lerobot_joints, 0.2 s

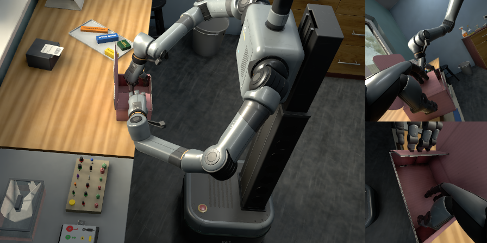R joints 34 50 -55 109 52 -73 19, 494 -144 798, -31 -24 -92, 71 58 -40, 29, tips 20 25 124, 28 98 125, 6 44 75, -13 40 67. L joints 32 54 -63 89 -32 39 83, 479 28 853, -3 -56 -83, -20 81 -55, 59, tips 17 -7 124, 27 -82 124, 6 -83 124, -16 -85 121. Torso joints 657. Base. Camera 445 1206 2095, -8 -67 -74, -99 -1 11
{"right_j1.pos": 34.0, "right_j2.pos": 49.9, "right_j3.pos": -54.5, "right_j4.pos": 109.0, "right_j5.pos": 52.1, "right_j6.pos": -73.3, "right_j7.pos": 19.5, "right_grip.pos": 30, "right_thumb_x.pos": 20.0, "right_thumb_y.pos": 25.2, "right_thumb_z.pos": 123.7, "right_index_x.pos": 28.3, "right_index_y.pos": 98.2, "right_index_z.pos": 124.8, "right_middle_x.pos": 5.6, "right_middle_y.pos": 43.6, "right_middle_z.pos": 75.4, "right_ring_x.pos": -13.1, "right_ring_y.pos": 40.3, "right_ring_z.pos": 66.8, "left_j1.pos": 31.8, "left_j2.pos": 53.7, "left_j3.pos": -62.8, "left_j4.pos": 89.2, "left_j5.pos": -32.0, "left_j6.pos": 39.2, "left_j7.pos": 82.7, "left_grip.pos": 61, "left_thumb_x.pos": 17.0, "left_thumb_y.pos": -7.0, "left_thumb_z.pos": 123.8, "left_index_x.pos": 26.8, "left_index_y.pos": -82.2, "left_index_z.pos": 124.5, "left_middle_x.pos": 5.6, "left_middle_y.pos": -82.5, "left_middle_z.pos": 124.1, "left_ring_x.pos": -16.0, "left_ring_y.pos": -84.9, "left_ring_z.pos": 121.0, "t1.pos": 656.7, "forward.pos": 0.0, "left.pos": 0.0, "turn_left.pos": 0.0}

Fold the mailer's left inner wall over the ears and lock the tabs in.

{"right_j1.pos": 35.1, "right_j2.pos": 48.1, "right_j3.pos": -56.4, "right_j4.pos": 105.6, "right_j5.pos": 53.1, "right_j6.pos": -75.4, "right_j7.pos": 18.9, "right_grip.pos": 31, "right_thumb_x.pos": 19.9, "right_thumb_y.pos": 25.3, "right_thumb_z.pos": 123.7, "right_index_x.pos": 28.3, "right_index_y.pos": 98.7, "right_index_z.pos": 125.5, "right_middle_x.pos": 5.6, "right_middle_y.pos": 43.6, "right_middle_z.pos": 75.3, "right_ring_x.pos": -13.2, "right_ring_y.pos": 40.2, "right_ring_z.pos": 66.3, "left_j1.pos": 41.6, "left_j2.pos": 50.2, "left_j3.pos": -70.9, "left_j4.pos": 83.4, "left_j5.pos": -36.8, "left_j6.pos": 39.6, "left_j7.pos": 89.7, "left_grip.pos": 53, "left_thumb_x.pos": 17.0, "left_thumb_y.pos": -11.0, "left_thumb_z.pos": 123.8, "left_index_x.pos": 26.8, "left_index_y.pos": -77.0, "left_index_z.pos": 124.5, "left_middle_x.pos": 5.6, "left_middle_y.pos": -78.0, "left_middle_z.pos": 124.2, "left_ring_x.pos": -16.0, "left_ring_y.pos": -79.8, "left_ring_z.pos": 121.0, "t1.pos": 655.5, "forward.pos": 0.0, "left.pos": 0.0, "turn_left.pos": 0.0}
